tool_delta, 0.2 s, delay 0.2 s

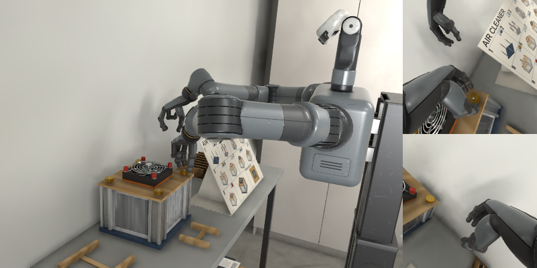R -91 415 1422, 0 100 0, -97 0 24, 38, tips 16 20 123, 26 74 124, 6 73 125, -13 40 67. L -26 487 1221, 0 100 0, 49 0 -87, 37, tips 17 -20 123, 26 -73 124, 6 -73 125, -13 -40 67. Base. Camera 697, 2 29 96, 100 -6 0

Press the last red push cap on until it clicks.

R500500500t500500500i500500500m500500500r500500500 L500500515500500500499t500500500i500500500m500500500r500500500 B500500500
